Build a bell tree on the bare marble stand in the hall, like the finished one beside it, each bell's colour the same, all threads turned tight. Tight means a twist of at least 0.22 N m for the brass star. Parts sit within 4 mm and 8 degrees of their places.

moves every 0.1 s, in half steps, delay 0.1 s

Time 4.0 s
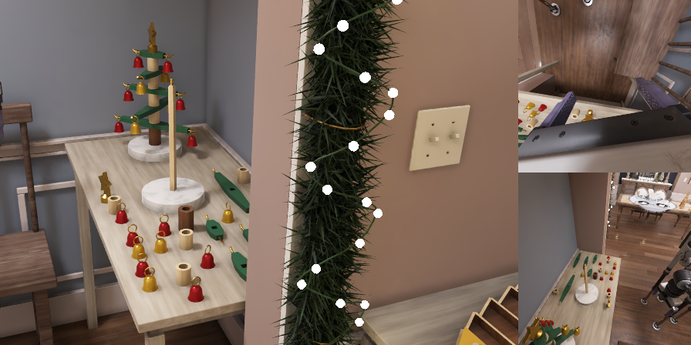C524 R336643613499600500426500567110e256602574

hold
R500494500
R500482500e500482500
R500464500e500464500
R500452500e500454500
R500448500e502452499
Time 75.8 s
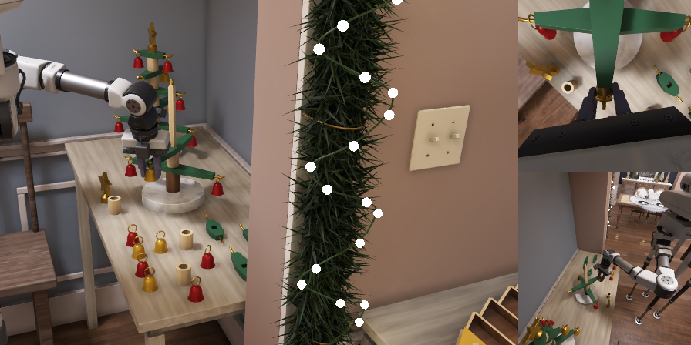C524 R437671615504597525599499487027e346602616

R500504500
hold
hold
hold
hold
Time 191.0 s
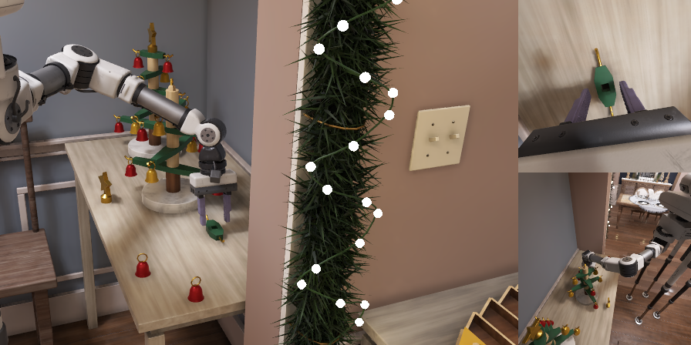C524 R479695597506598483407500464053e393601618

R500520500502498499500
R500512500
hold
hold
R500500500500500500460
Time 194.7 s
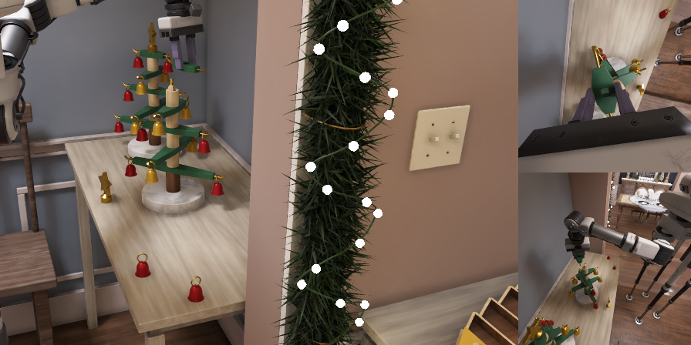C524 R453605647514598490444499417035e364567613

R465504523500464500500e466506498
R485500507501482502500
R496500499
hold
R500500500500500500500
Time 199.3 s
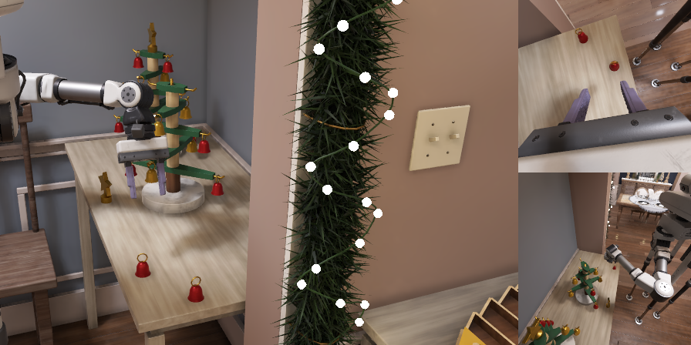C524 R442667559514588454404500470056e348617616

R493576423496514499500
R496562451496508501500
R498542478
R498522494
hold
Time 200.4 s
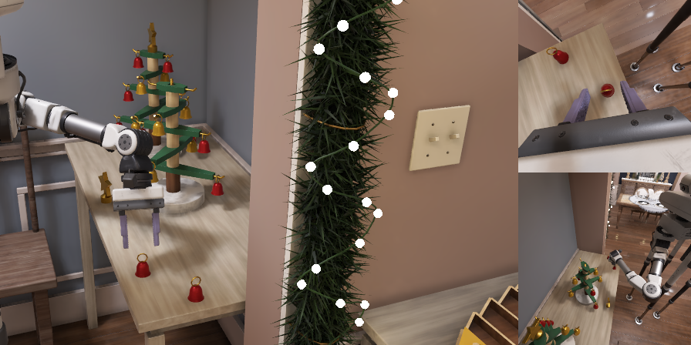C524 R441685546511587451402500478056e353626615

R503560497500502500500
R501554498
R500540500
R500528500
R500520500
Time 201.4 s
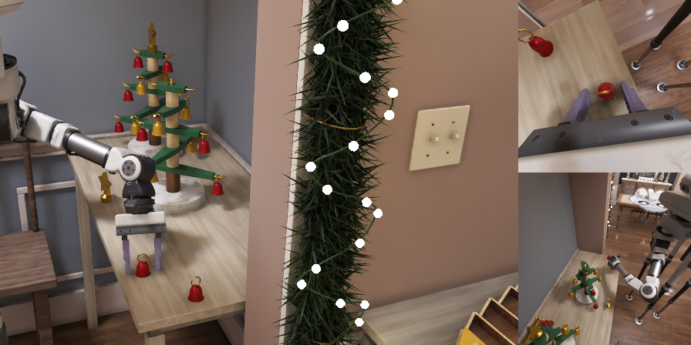C524 R441698546511587451402500479056e355631613

R500500500500500500460
hold
R500500500500500500460
R500500500500500500464
hold
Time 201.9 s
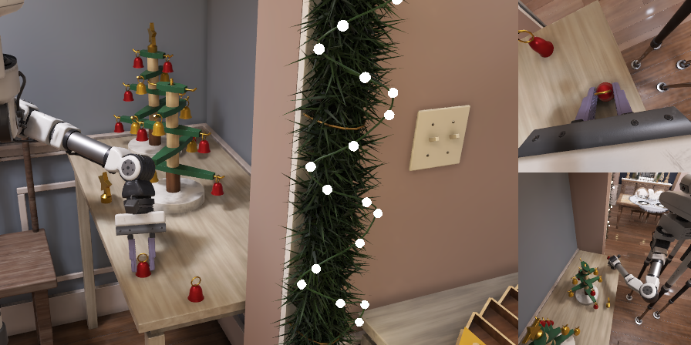C524 R441698546511587451402500479028e355631613

hold
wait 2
R497488505
R494472514
R487454533e467476502
R480444550499498498500e451464498
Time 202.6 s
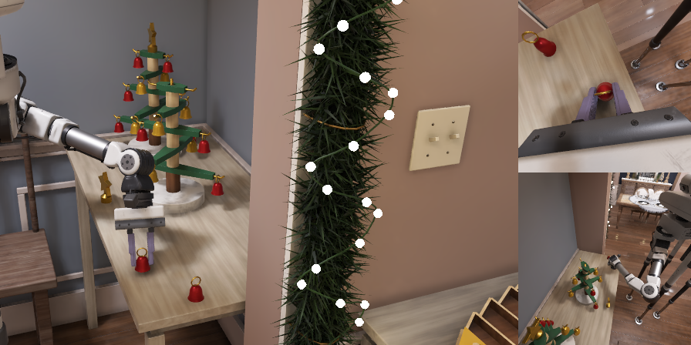C524 R440692549511587451402500478028e351628614

R471436565499490498500e433456491
R469434576500482500500e420454484
R468430587498476501500
R467428593498472501500
R466426596500468500500
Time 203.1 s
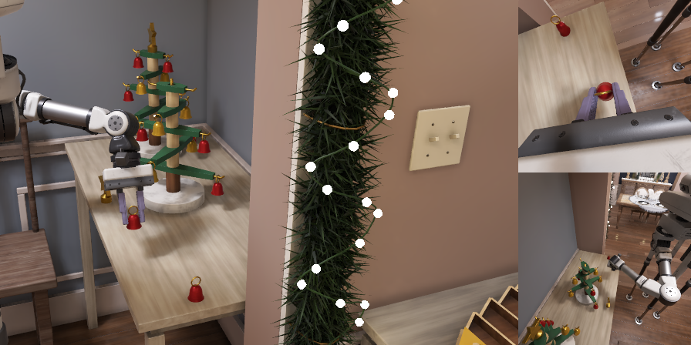C524 R432674570520586453408500462028e331616609

R467426598501466502500
R469426599500466500500
R474428600500464500500
R476430601500464500500
R479430602500466500500
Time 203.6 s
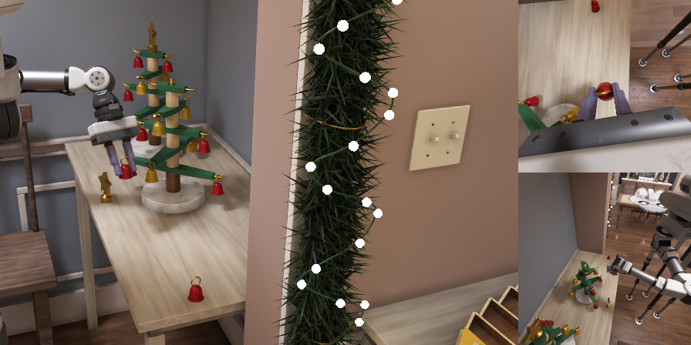C524 R424654597533587462425500434028e316605600

R482430606500466500500
R487432608500468500500
R493432609500470500500
R497434609500470500500
R502436610500472500500
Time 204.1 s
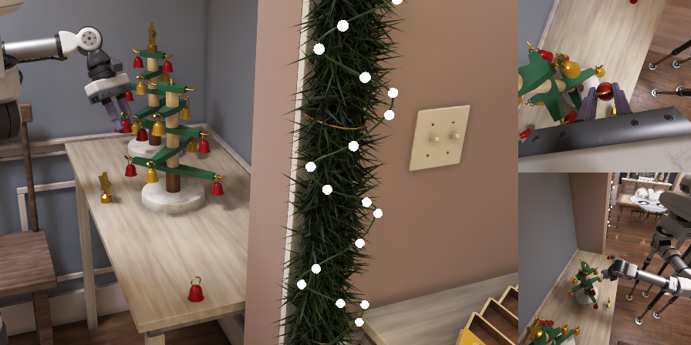C524 R421636626542586473447500415028e316596600

R504438610500474500500
R510444597500476500500
R516456581502480499500
R520474552
R521486527500496500500
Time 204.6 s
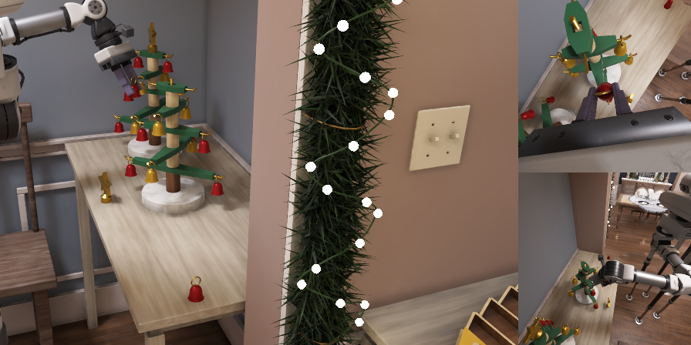C524 R424623650547586482463500407028e325589606

R513496509
R505500503
hold
hold
R515506493502504501500
R529510487502506501500
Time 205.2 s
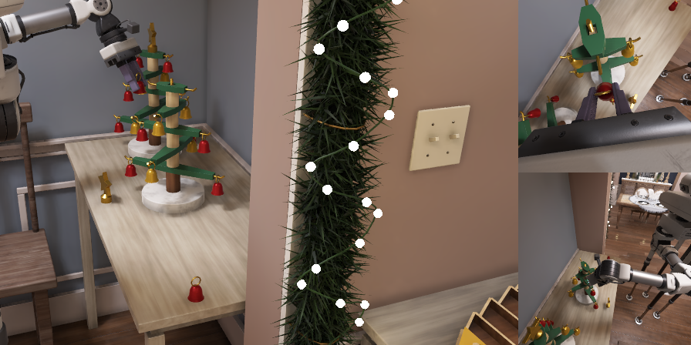C524 R426623650546587482463500407028e328588607

R535512485
R531512486501502502500
R528510488
R526508488
R519510492
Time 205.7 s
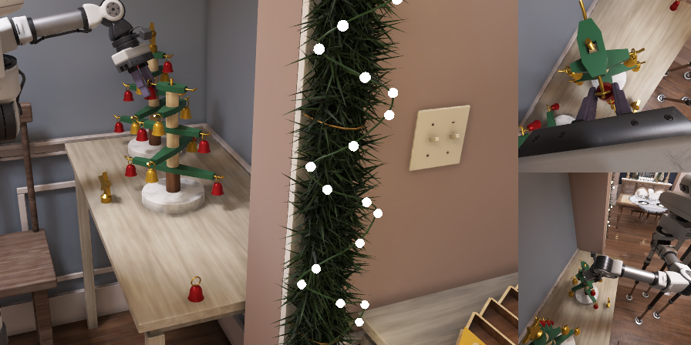C524 R435626646545587481461500408028e332588610

R511514497499500498520
R504510499
R502504499500500500500
hold
hold
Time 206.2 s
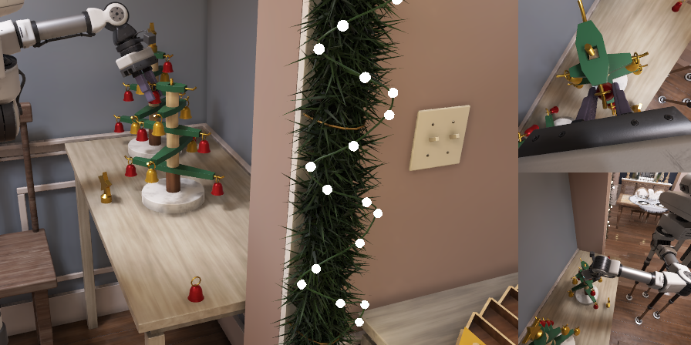C524 R436628646545587481461500408046e333589610

hold
hold
hold
hold
R492484502
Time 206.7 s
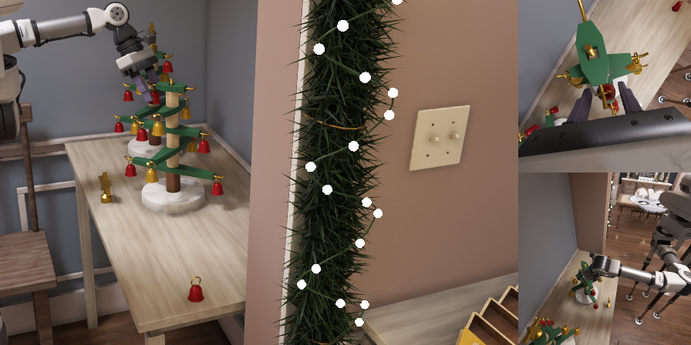C524 R436627646545587481461500408048e333589610

R483466505
R475440507
R475422506500502500500
R488422493501506504500
R504436478504512507500
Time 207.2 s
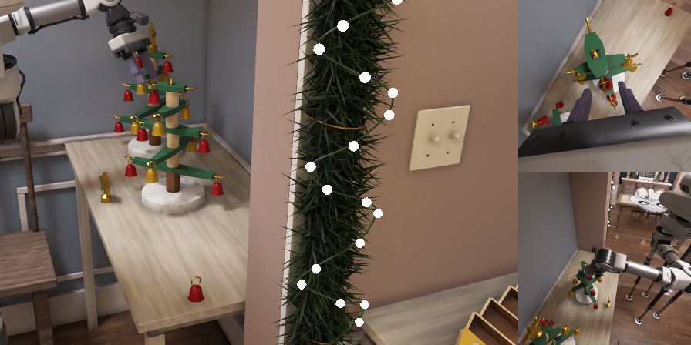C524 R431610646543588481458500409048e332582609

R528456446508520512500
R542474416510524518508
R547496394511526522500e540448501
R545514384513524521500
R542530381511522517500e537478506
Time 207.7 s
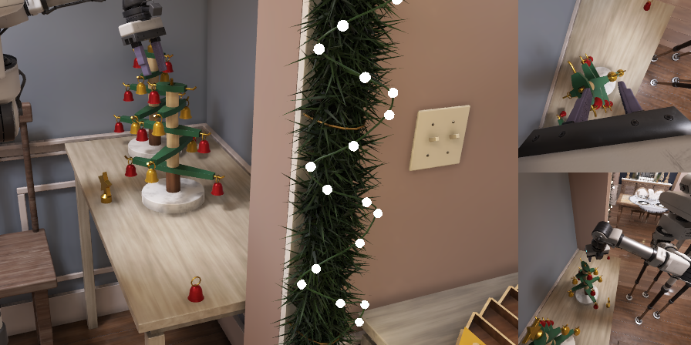C524 R441607625526595482441501419048e341570609

R540540384510520514500e541508517
R538550389510516512500e545510518
R536556389509514510500
R534560390507514508500
R534564392507512508500e570520523
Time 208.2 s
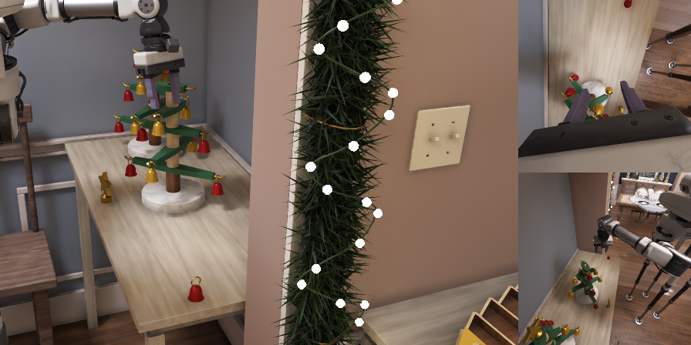C524 R451620594513598488430501429056e354569613

R533570394506510507500e582530523
R534574396506510507500
R532574397506510505500
R532576398506508505500
R531578401506508505500
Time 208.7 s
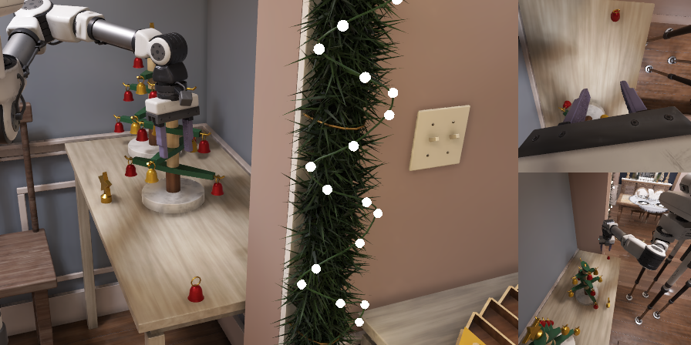C524 R460640566506600494424500436056e378573616

R531580401506508505500
R531582401503508503500
R529584403503508503500
R531586407505508503500
R529588410505508503500e618550454
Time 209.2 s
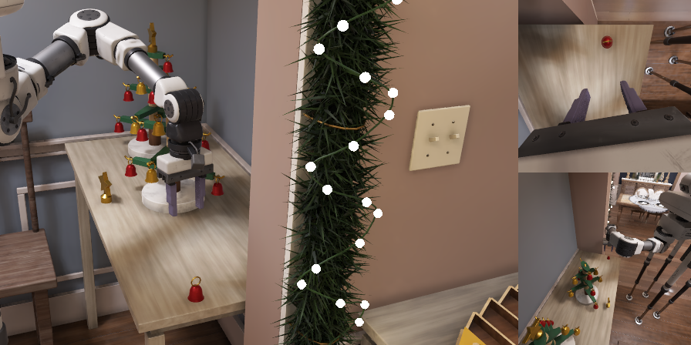C524 R468662541501600498419500442056e411578609

R526590419502508501500
R521588431502508501500
R514568456500506500500
R508544477500504500500
R502522493
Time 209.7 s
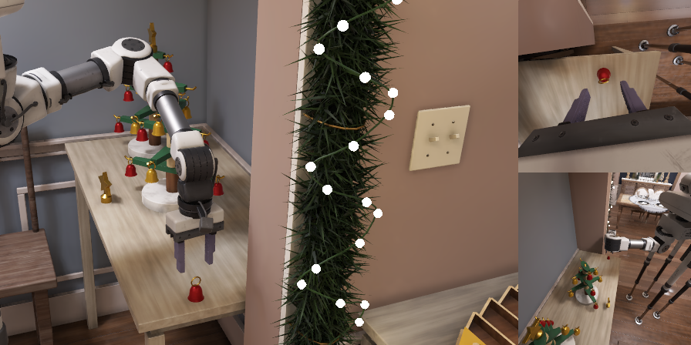C524 R473683525500600500415500447056e431591599

hold
hold
hold
hold
R501512504
R502528506500502500500
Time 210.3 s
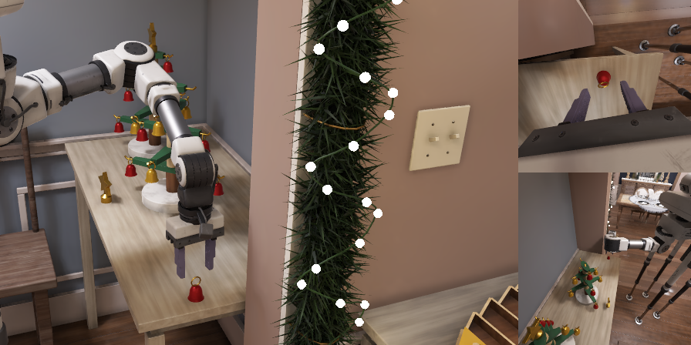C524 R473685526500600500415500447056e431592599

R502546506
R501558504
R501552502
R500540500
R500528500
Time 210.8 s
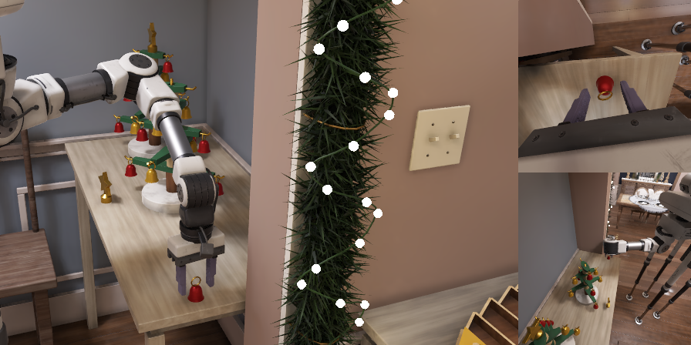C524 R473697527500600500415500448056e433599598

R500520500
R501510502
hold
R500500500
R500500500499500498460
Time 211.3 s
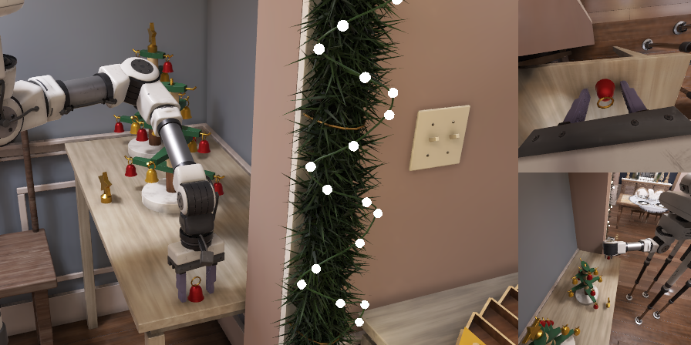C524 R473699527500600500415500448056e433601598

R500500500499500498460
R500500500500500500460
hold
hold
R500500500500500500460
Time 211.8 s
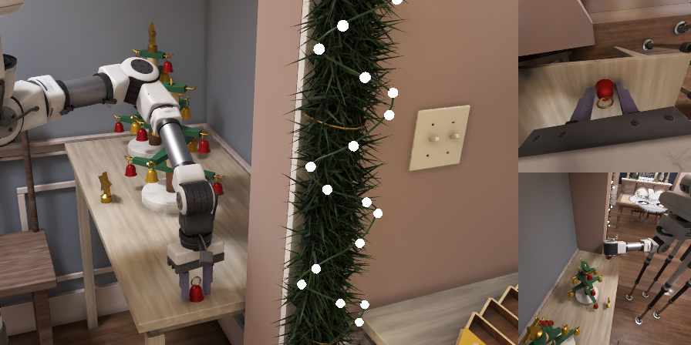C524 R473699527500600500415500448031e433601598

hold
hold
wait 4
R499490504500488500500
R499476511500474500500
R495456533500452500500
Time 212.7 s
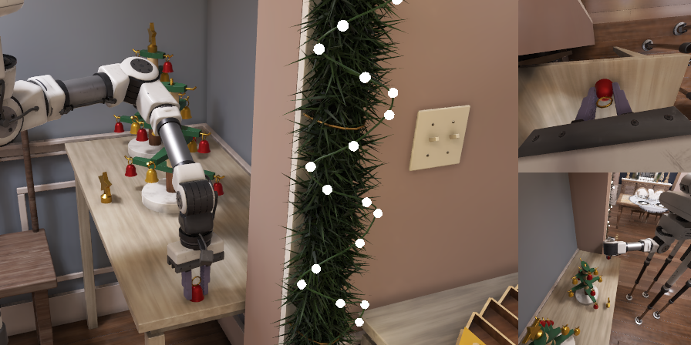C524 R473696528500600500420500440028e431600599

R488442556498434501500
R484438580498420501500
R485440594501412502500
R487442604501410502500
R490444607501410502500
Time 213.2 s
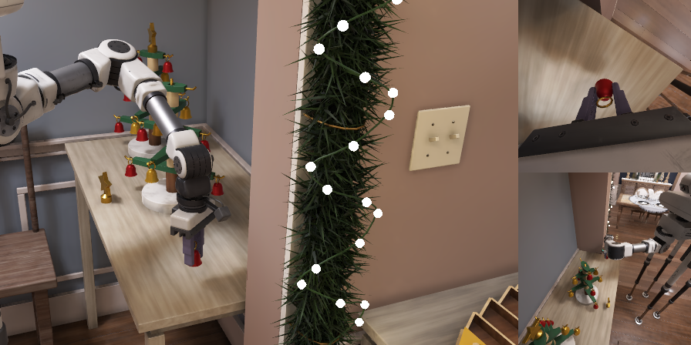C524 R470682546500600500472500404028e412590611

R494446606500410500500
R500446604500410500500
R503446601500410500500
R507444598501410502500
R508444598501410502500
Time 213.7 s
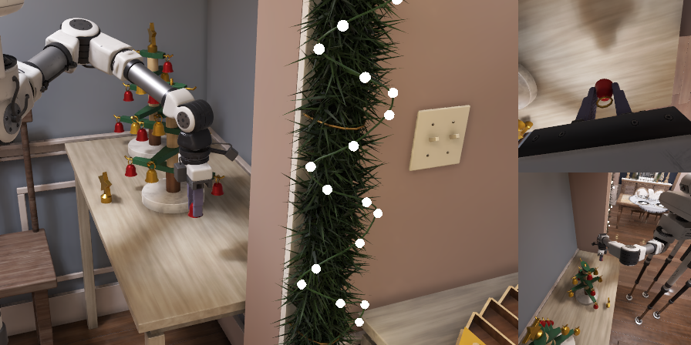C524 R469667574501600500553500415028e392580616

R510442595500410500500
R514440594500410500500
R515436592500410500500
R518432588500410500500e483488499
R518430587500410500500e492498500
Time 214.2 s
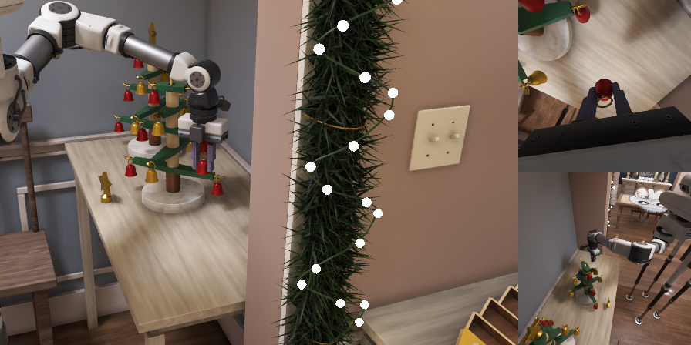C524 R472651599500600500599500483028e385573615

R517428585498410501500e499496498
R515422583500410500500e503492497
R512420580501410502500e511488495
R505424578501412502500e510494497
R492438569500416500500e499494498
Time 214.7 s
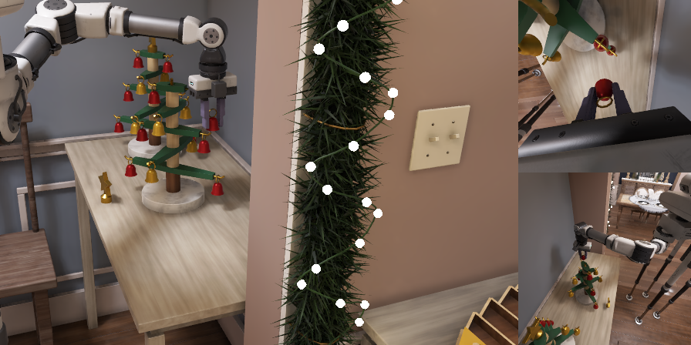C524 R476628623500600500574500568028e386571614

R478456559500424500500
R473476542500444500500
R473494523500466500500
R484502509500484500500
R495502504
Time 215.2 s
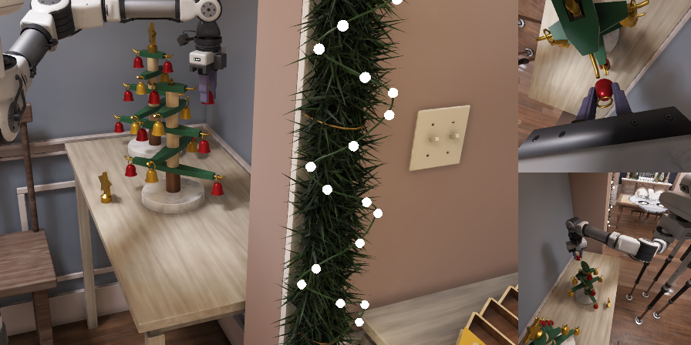C524 R470623633501600500537500593028e381568614

hold
hold
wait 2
R487502506501500502500
R474504512
R469506514501500502500
